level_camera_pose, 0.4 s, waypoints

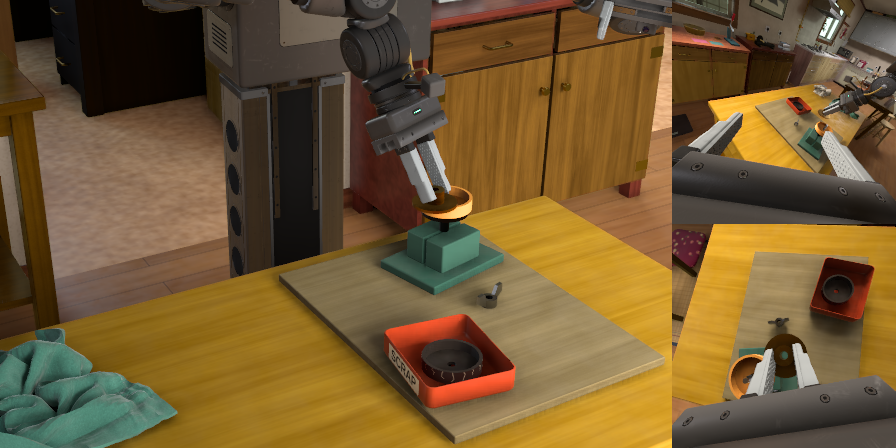R 133 645 1378, 39 87 -31, -63 0 -78, 25. L 458 508 1615, -34 30 -89, -94 -11 32, 110. Base. Camera 812, 0 45 89, 100 0 0
R533661594539587469437500422025 L614627654466530411406489532110 B500500500

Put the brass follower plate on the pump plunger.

R538657610540587470441500419017
